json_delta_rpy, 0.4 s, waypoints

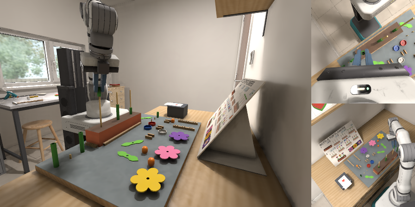R 351 -273 223, -36 22 -91, 52 86 0, 11. Camera 748 -665 281, -39 90 -21, 91 40 2

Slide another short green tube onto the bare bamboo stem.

{"arm": {"position": {"x": 2.2, "y": -3.1, "z": -65.3}, "grip": 0.06}}
